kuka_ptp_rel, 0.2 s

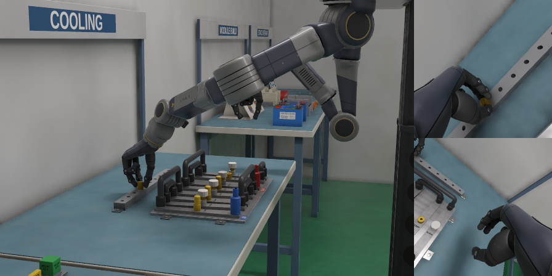R joints 0 5 -4 132 -2 -100 3, 394 -180 197, 0 0 -100, 100 0 0, 34, tips 15 23 125, 24 71 125, 6 72 125, -10 40 66, -21 39 59. L joints 33 66 -102 62 53 -34 32, 630 160 40, 0 0 -100, -96 26 0, 11, tips 15 -32 125, 24 -54 126, 6 -61 125, -10 -40 66, -21 -39 59. Torso joints 671. Base. Camera 37 1579 440, 27 -95 -18, -96 -27 0

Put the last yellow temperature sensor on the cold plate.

R: GRIP(33.4)
L: GRIP(0.0)
L: SET_thumb({thumb_x 0.0, thumb_y -6.0, thumb_z -0.9})
L: SET_index({index_x -0.9, index_y -1.3, index_z -0.8})
L: SET_middle({middle_x 0.0, middle_y 3.1, middle_z -1.0})
